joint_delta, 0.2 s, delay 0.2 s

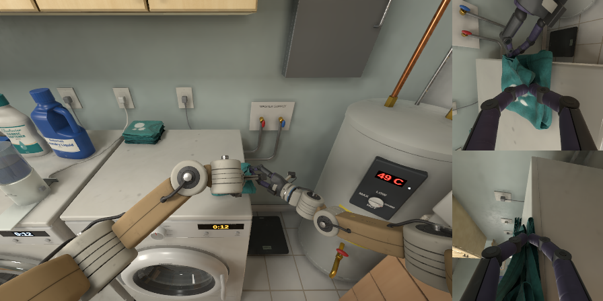R joints 54 28 -90 59 25 10 -115, 639 -137 12, 79 61 -8, -1 -12 -99, 0, tips 0 -7 147, 0 8 148. L joints 55 -11 -49 74 -40 -77 93, 541 -67 60, 66 -20 -72, -74 -6 -67, 0, tips 0 10 144, 0 -6 144. Torso joints 456. Base. Head -3 36. Camera 114 -6 492, 81 -4 -59, -5 -100 0

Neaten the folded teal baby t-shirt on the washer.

R505518497538498480495501t500523487i500467480 L500500500500500500500500t500484492i500522488 B500500500
